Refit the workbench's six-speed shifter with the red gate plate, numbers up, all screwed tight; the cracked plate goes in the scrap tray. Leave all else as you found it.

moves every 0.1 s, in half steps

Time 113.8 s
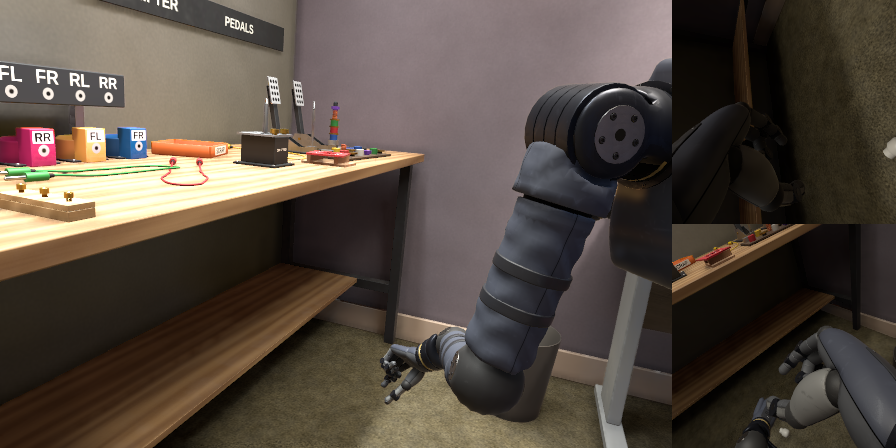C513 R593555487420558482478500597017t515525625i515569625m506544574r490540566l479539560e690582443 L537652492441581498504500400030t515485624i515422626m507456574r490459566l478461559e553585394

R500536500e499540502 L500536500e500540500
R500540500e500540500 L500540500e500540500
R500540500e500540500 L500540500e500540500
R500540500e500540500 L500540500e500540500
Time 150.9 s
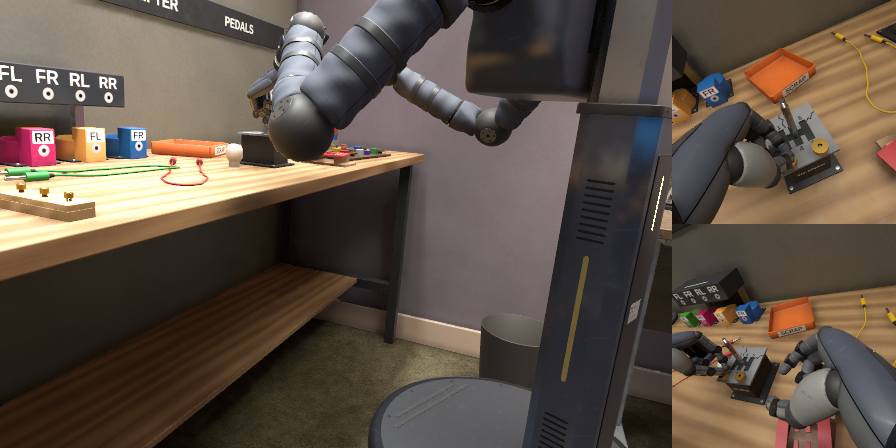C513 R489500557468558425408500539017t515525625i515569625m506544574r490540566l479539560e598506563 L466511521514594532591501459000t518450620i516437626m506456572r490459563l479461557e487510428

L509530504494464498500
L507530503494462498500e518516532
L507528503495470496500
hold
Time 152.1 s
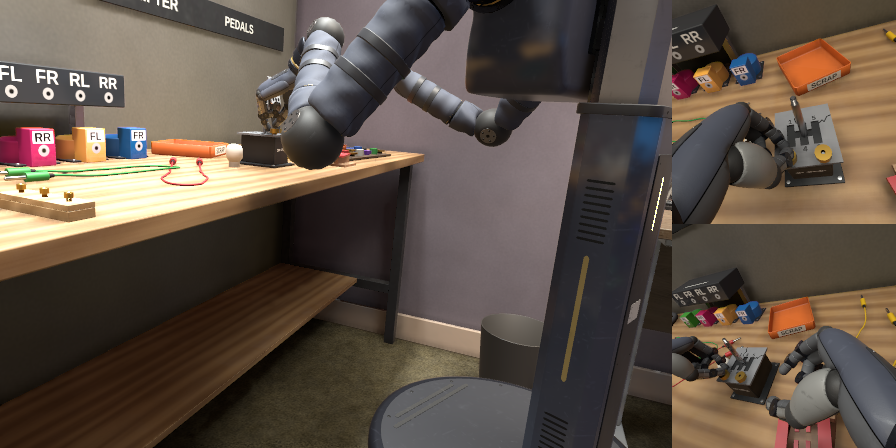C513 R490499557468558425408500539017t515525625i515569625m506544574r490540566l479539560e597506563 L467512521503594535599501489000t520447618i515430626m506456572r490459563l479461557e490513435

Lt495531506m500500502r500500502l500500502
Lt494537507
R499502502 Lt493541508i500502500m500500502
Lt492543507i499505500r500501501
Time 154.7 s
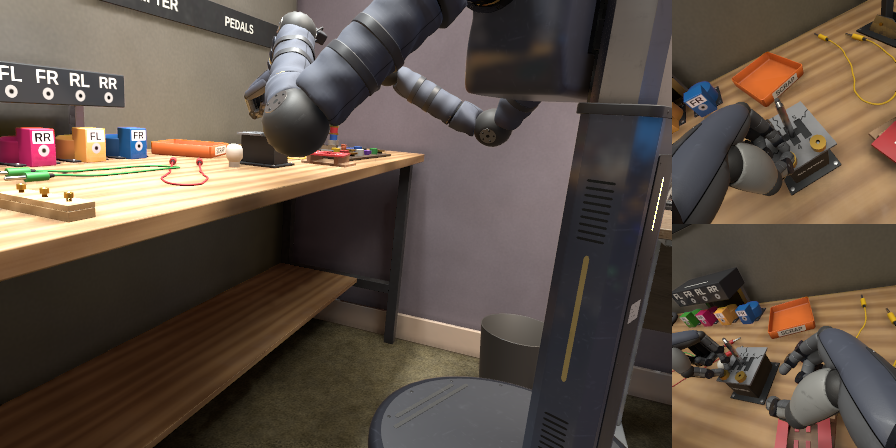C513 R490500557468558425408500539017t515525625i515569625m506544574r490540566l479539560e598506563 L465512521517594530585501448000t518452618i515434626m506456574r491460566l479461559e484508424

hold
Lt497512506
Lt497512506
Lt497511506
hold
Lt497510505
Lt497509505
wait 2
Lt497508504
hold
Lt498510504i501505499
Lt498506502i501511497m500500499r500500499
Lt498505502m500500498r499499498l500500499
Li501511497m500500497l500500498
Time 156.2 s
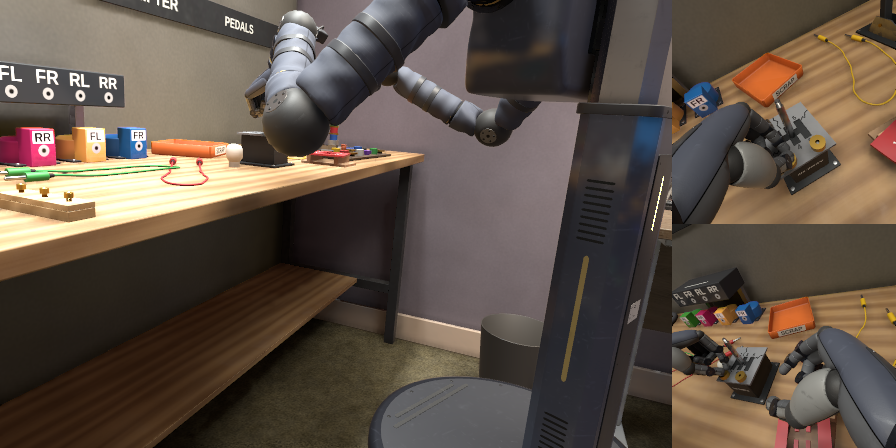C513 R490499557468558425408500539017t515525625i515569625m506544574r490540566l479539560e598506563 L466511521517594530585501448000t517450620i515435626m506456573r490459564l479461558e484507424

Lr500499498
hold
L505530504495492496500r500500499
L507530505495476496500
L507530505496466499500
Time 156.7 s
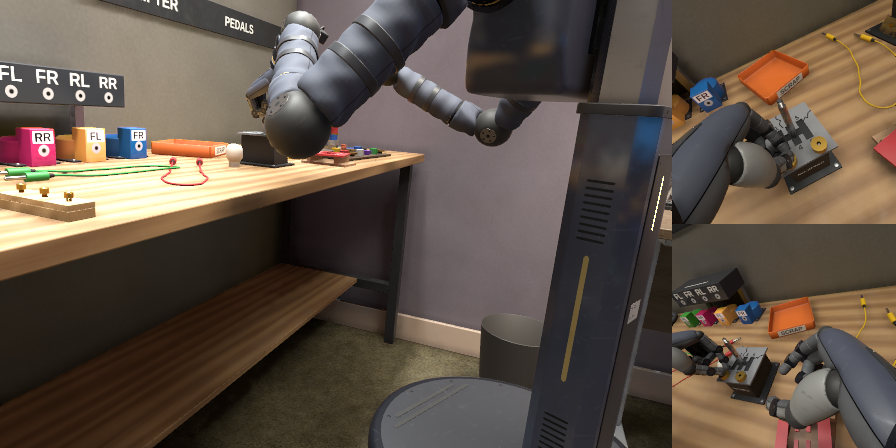C513 R490499557468558425408500539017t515525625i515569625m506544574r490540566l479539560e598506563 L466511521515594531590501456000t518449620i515436626m506456572r490459563l479461557e485509426

L509528504496462499500
L509528504495462496500
L507528503495464496500
L507528503495474496500
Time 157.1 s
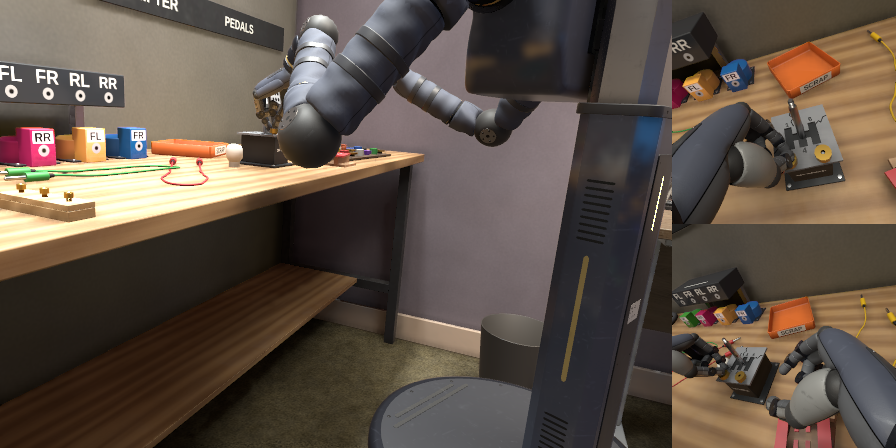C513 R490500557468558425408500539017t515525625i515569625m506544574r490540566l479539560e598506563 L466512521506594534598501480000t518449620i515436626m506456572r490459563l479461557e489513433

L506528502495488496500
hold
hold
hold
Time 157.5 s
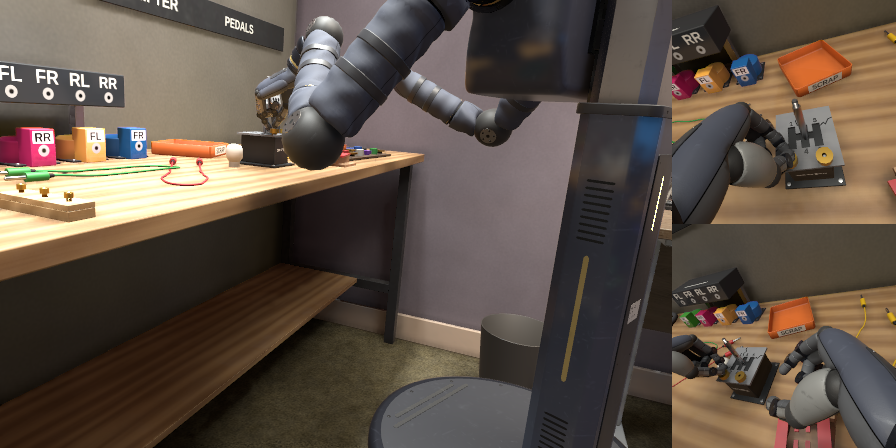C513 R490500557468558425408500539017t515525625i515569625m506544574r490540566l479539560e598506563 L466512521503594535599501490000t519449620i515435626m506456572r490459563l479461557e490513435

Lt496508502i501508498
Lt497515504i501504499m500500501r500500501l500500501
Lt496523504i500499499m500500502r500500502l500500502
Lt496524505i500497500
L507526505t495529506m500500502r500500502
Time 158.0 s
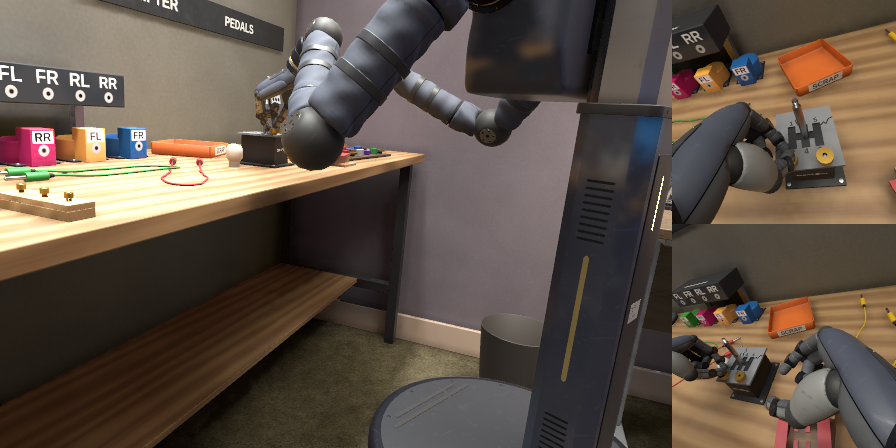C513 R489500557468558425408500539017t515525625i515569625m506544574r490540566l479539560e598506563 L466512521503594535599501490000t520451618i515434625m506456573r490459565l478461559e490513435

Lt494532507
Lt493537508
L509522504t492541508
Lt491544507
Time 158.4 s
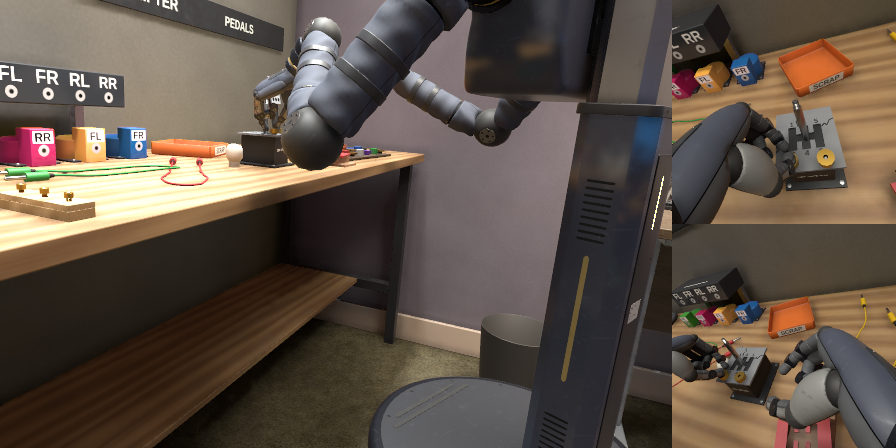C513 R489500557468558425408500539017t515525625i515569625m506544574r490540566l479539560e597506563 L465512521503594535600501490000t519454618i515432626m506456574r490459566l478461559e490513435

Lt490548506
Lt490549505
hold
L516526502495514496500t490548504
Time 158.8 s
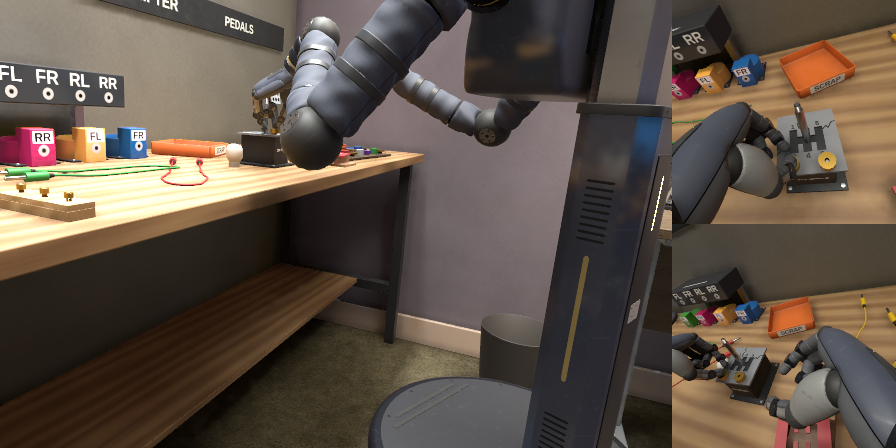C513 R489500557468558425408500539017t515525625i515569625m506544574r490540566l479539560e597506563 L464512521502594535600501491000t519458619i515432626m506456574r490459566l478461559e490513435

L516526502495530496500e492492465
L516526502495540496500t490547504
L517526500495544496500t490547504
L517526500497544497500t490547504
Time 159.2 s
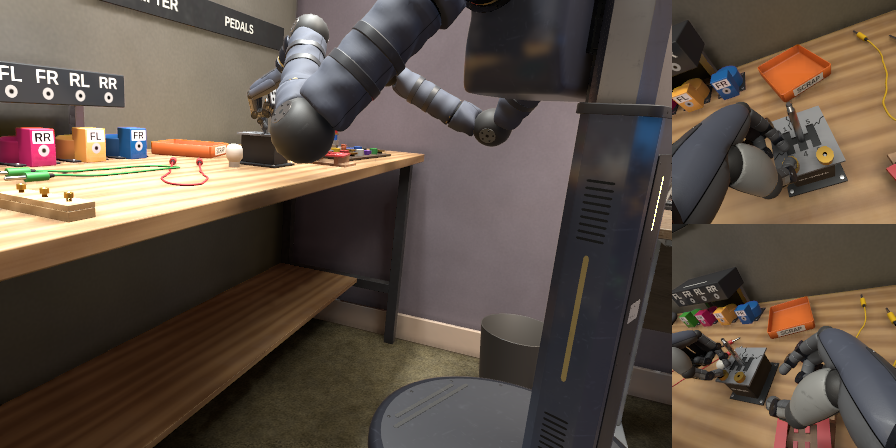C513 R489500557468558425408500539017t515525625i515569625m506544574r490540566l479539560e598506563 L464512522509594533596501471000t518459619i515432626m506456574r490459566l478461559e486510429

L517526500497542497500
L517528496495532496500
hold
hold
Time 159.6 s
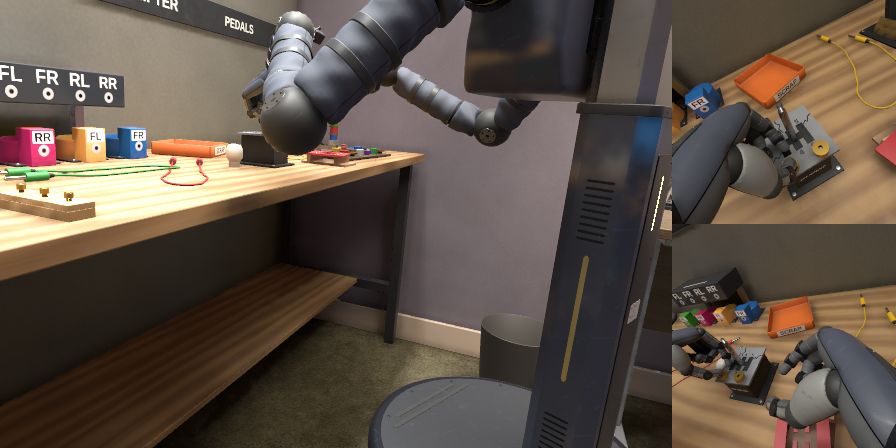C513 R489500557468557425408500539017t515525625i515569625m506544574r490540566l479539560e598506563 L464512522517594530586501449000t517460619i515432626m506456574r490459566l478461559e484507425

Lt492547504i500502500
Lt496522506i500506500
Lt497516505
Lt497513505i500506500
